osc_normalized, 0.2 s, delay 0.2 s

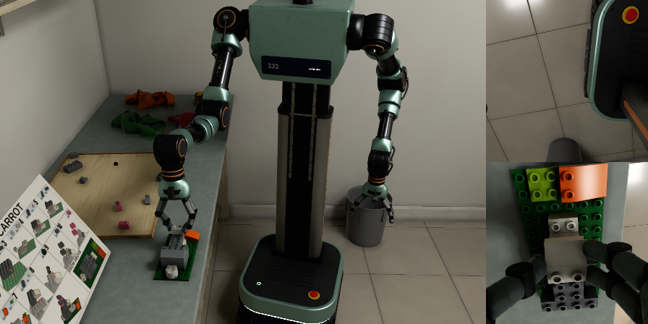R 632 -218 886, 14 7 -99, -21 98 4, 25, tips 0 -22 145, 12 20 147, -12 20 146. L 66 300 638, 0 0 -100, 0 -100 0, 126, tips 0 75 145, 12 -74 147, -12 -74 147. Base. Camera 1590 287 1681, -83 -27 -49, -30 95 -2

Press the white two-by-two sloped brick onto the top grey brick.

[-0.008, -0.004, -0.038, 0.000, 0.000, 0.000, 0.83, 0.000, 0.000, 0.000, 0.000, 0.000, 0.000, 0.000, 0.000, 0.000, 0.000, 0.000, 0.000, 0.000, 0.000, 0.000, -1.00, 0.000, 0.000, 0.000, 0.000, 0.000, 0.000, 0.000, 0.000, 0.000, 0.000, 0.000, 0.000]
